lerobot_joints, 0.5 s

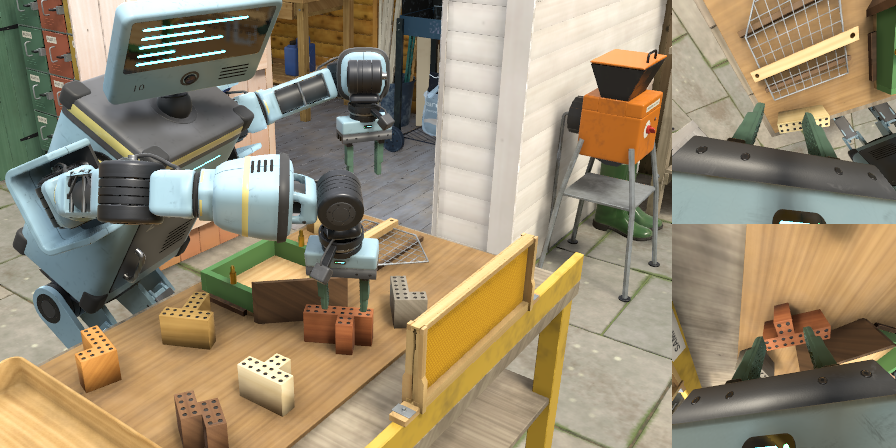R joints 146 29 -118 66 -52 83 101, 621 -216 112, -7 21 -97, -95 -31 0, 53. L joints 142 50 -87 112 109 -102 18, 451 232 161, 0 0 -100, -72 -69 0, 53. Torso joints 343. Base. Camera 1091 -1177 754, -41 81 -42, 90 45 -1
{"right_j1.pos": 145.7, "right_j2.pos": 29.4, "right_j3.pos": -117.9, "right_j4.pos": 66.0, "right_j5.pos": -51.8, "right_j6.pos": 82.8, "right_j7.pos": 100.8, "right_grip.pos": 48, "left_j1.pos": 141.7, "left_j2.pos": 50.2, "left_j3.pos": -87.5, "left_j4.pos": 112.2, "left_j5.pos": 109.1, "left_j6.pos": -101.7, "left_j7.pos": 17.7, "left_grip.pos": 49, "t1.pos": 343.5, "forward.pos": 0.0, "left.pos": 0.0, "turn_left.pos": 0.0}

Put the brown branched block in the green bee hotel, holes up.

{"right_j1.pos": 149.7, "right_j2.pos": 25.2, "right_j3.pos": -122.1, "right_j4.pos": 71.6, "right_j5.pos": -59.5, "right_j6.pos": 81.4, "right_j7.pos": 108.7, "right_grip.pos": 48, "left_j1.pos": 141.7, "left_j2.pos": 50.2, "left_j3.pos": -87.5, "left_j4.pos": 112.2, "left_j5.pos": 109.1, "left_j6.pos": -101.7, "left_j7.pos": 17.8, "left_grip.pos": 49, "t1.pos": 343.5, "forward.pos": -0.2, "left.pos": 0.0, "turn_left.pos": 0.0}
